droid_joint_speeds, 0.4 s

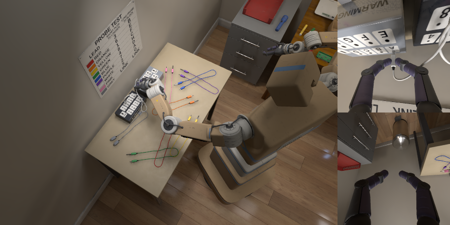R joints 120 69 -113 139 -61 -27 55, 426 -319 165, 67 12 -73, -17 98 1, 24, tips 0 -21 146, 0 20 147. L joints 61 44 -45 65 -43 -42 -1, 649 477 95, 71 21 -67, -32 95 -4, 5, tips 0 10 145, 0 -11 146. Torso joints 451. Base. Camera -181 687 1389, 39 -19 -90, -47 -88 -2

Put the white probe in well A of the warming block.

[0.00, 0.00, 0.00, 0.00, 0.00, 0.00, 0.00, 0.81, 0.000, 0.000, 0.000, 0.000, 0.000, 0.000, -0.03, -0.01, -0.03, -0.03, 0.07, 0.02, -0.03, 1.00, 0.000, 0.000, 0.000, 0.000, 0.003, -0.001, 0.000, 0.000, 0.000, 0.000]
